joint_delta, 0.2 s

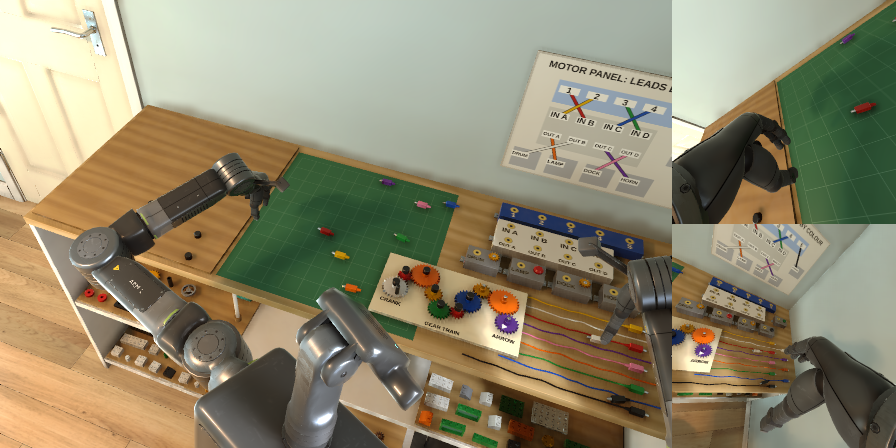R joints 122 41 -72 87 -101 98 -136, 564 -215 324, 0 0 -100, 100 0 0, 96, tips 15 -12 123, 21 106 124, 4 106 125, -13 107 122, -28 104 102. L joints 112 99 -92 108 66 -74 46, 422 571 104, 0 0 -100, -82 -57 0, 36, tips 15 -21 125, 23 -72 126, 6 -72 126, -10 -41 66, -21 -39 60. Torso joints 179. Base. Camera -156 -222 1058, 51 47 -72, 71 -71 4

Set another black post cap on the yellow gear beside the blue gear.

R500499500499500500500500 L526535486449484488489501t500500500m500500500r500500500l500500500 B500500500
